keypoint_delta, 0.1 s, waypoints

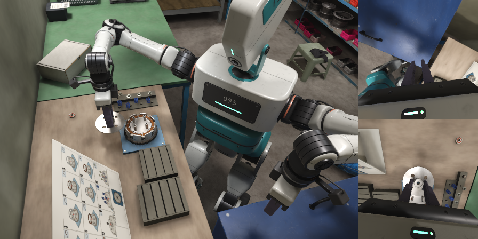R -227 735 646, -1 100 -1, -16 0 99, 34. L 275 648 284, 0 100 0, -67 0 -75, 20. Base. Camera 855, 3 74 67, 100 -5 0

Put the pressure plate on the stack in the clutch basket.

R527500507499499534509499467 L502500498498500503498500503 B500500500
